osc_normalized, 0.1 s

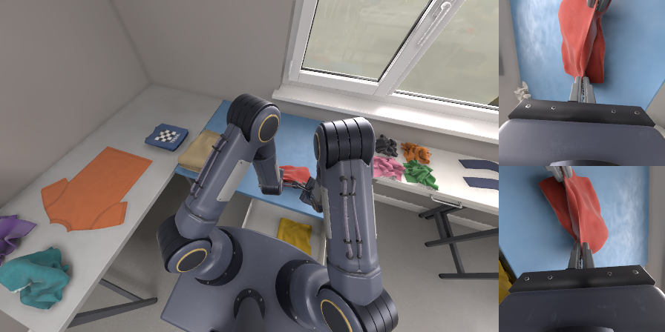R 475 -112 838, 64 18 -74, 77 -15 62, 3. L 475 12 839, 64 -9 -76, -76 -8 -64, 3. Base. Camera 41 22 1555, 53 18 -83, 32 -95 0

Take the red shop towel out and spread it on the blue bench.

[-0.016, -0.002, -0.030, -0.002, -0.031, -0.012, 1.00, -0.017, -0.002, -0.034, -0.002, -0.031, 0.001, 0.93, 0.000, 0.000, 0.000]
